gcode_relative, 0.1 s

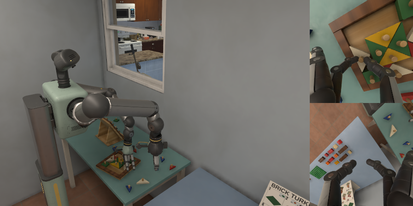R 299 -542 344, 0 -1 -100, 50 87 -1, 24, tips 0 -21 145, 23 103 129, 0 20 147, -23 103 129. L 357 -115 44, -18 -10 -98, 15 98 -12, 10, tips 0 14 145, 23 -95 136, 0 -13 147, -23 -95 136. Base. Camera -247 -1268 1091, 55 73 -41, 80 -59 1

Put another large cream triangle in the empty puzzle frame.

T1 G91 G1 X0.0 Y0.0 Z0.0 A0.0 B0.0 C0.0 S24.2
T2 G91 G1 X0.0 Y0.0 Z0.0 A0.0 B0.0 C0.0 S12.4
